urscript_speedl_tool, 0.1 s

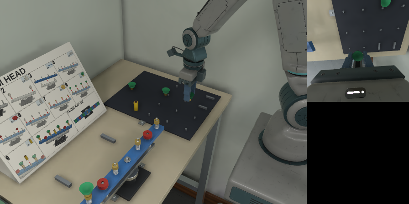R 142 613 855, 0 100 0, 51 0 86, 32. Base. Camera 738, 1 60 80, 100 -2 0

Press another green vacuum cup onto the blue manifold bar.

speedl(in_tool([0.017, -0.218, -0.067, 0.00, 0.00, 0.00]), a=5)
rq_move(255)
set_base([0.000, 0.000, 0.00])
